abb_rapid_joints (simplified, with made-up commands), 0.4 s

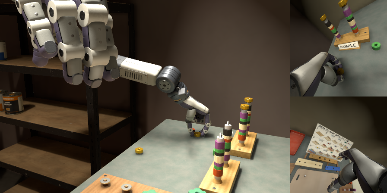R joints 79 6 -67 80 -140 94 -118, 633 53 355, 0 0 -100, 100 0 0, 96, tips 15 -12 123, 21 106 124, 4 106 125, -13 107 122, -28 104 102. L joints -24 45 25 82 25 -50 45, 340 691 16, 0 0 -100, -55 -84 -1, 21, tips 15 -28 125, 24 -64 125, 7 -64 125, -10 -40 66, -21 -39 60. Torso joints 854. Camera 870 -72 387, -70 67 -25, 69 72 0
T_ROB_R: MoveAbsJ [79.0,5.6,-66.6,80.2,-139.8,94.1,-117.7], v10, fine, tool0;
T_ROB_R: g_MoveTo 96.0;
T_ROB_R: Set_thumb [15.0,-12.0,123.1];
T_ROB_R: Set_index [21.1,105.6,124.2];
T_ROB_R: Set_middle [4.0,106.3,125.3];
T_ROB_R: Set_ring [-12.5,106.7,121.6];
T_ROB_R: Set_little [-28.1,104.4,102.2];
T_ROB_L: MoveAbsJ [-24.1,44.7,25.2,82.0,24.6,-49.6,44.6], v10, fine, tool0;
T_ROB_L: g_MoveTo 20.6;
T_ROB_L: Set_thumb [15.0,-28.0,124.8];
T_ROB_L: Set_index [24.0,-63.5,125.4];
T_ROB_L: Set_middle [6.6,-63.6,125.1];
T_ROB_L: Set_ring [-9.7,-40.0,66.4];
T_ROB_L: Set_little [-21.5,-39.1,59.8];
Set_torso [854.5];

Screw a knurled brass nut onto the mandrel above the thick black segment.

T_ROB_L: g_MoveTo 3.7;
T_ROB_L: Set_thumb [16.0,-39.7,121.6];
T_ROB_L: Set_index [22.8,-60.5,124.4];
T_ROB_L: Set_middle [6.2,-60.8,124.0];
T_ROB_L: Set_ring [-9.8,-40.0,63.4];
T_ROB_L: Set_little [-20.4,-39.1,56.8];
